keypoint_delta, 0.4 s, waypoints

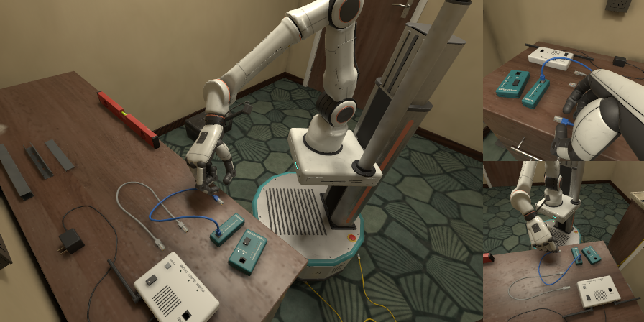R -21 582 496, 37 87 -33, -66 0 -75, 11, tips 24 44 155, 25 90 156, 8 62 105, -14 57 94, -31 55 85. Camera 1402, 5 68 73, 100 -7 0

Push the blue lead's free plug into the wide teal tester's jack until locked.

R489520490499500497505500503t500500500i500500500m501500499r500500499l500500500
